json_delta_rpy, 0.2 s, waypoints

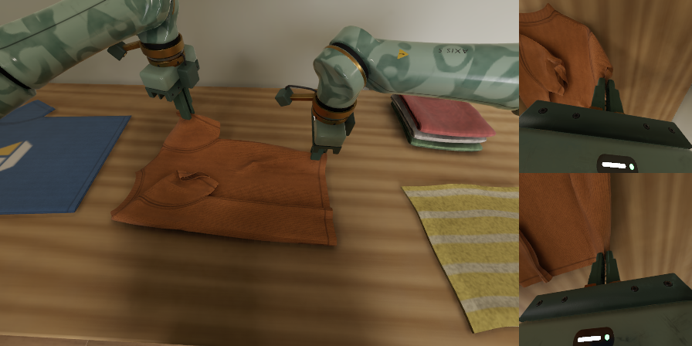R 578 -102 852, 16 -1 -99, 99 -4 16, 4. L 630 187 912, 11 0 -99, 96 -26 11, 4. Base. Head 3 50. Camera 226 5 1194, 64 3 -77, 5 -100 0

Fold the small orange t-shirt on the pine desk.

{"right": {"position": {"x": -9.9, "y": 0.4, "z": 6.2}, "rotation": {"roll": 0.1, "pitch": -2.5, "yaw": 0.0}}, "left": {"position": {"x": -26.7, "y": 0.6, "z": 15.2}, "rotation": {"roll": -1.0, "pitch": -1.5, "yaw": 5.0}}, "base": {"forward": -0.1, "left": 0.0, "turn_left": 0.0}, "head": {"pan": 0.0, "tilt": 0.1}}
